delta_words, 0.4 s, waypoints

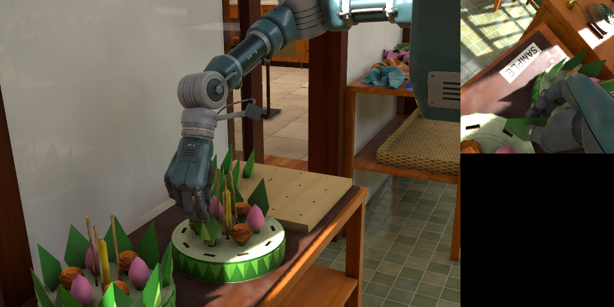R -68 449 938, 6 98 17, -33 18 -93, 4, tips 15 37 125, 23 57 126, 7 55 126, -10 41 61, -21 40 55. Base. Camera 601, -1 34 94, 100 4 0

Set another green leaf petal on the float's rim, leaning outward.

R down 28 ccw 1 close 4t500505498i500497500m500498499r500501499l500500500 B500500500
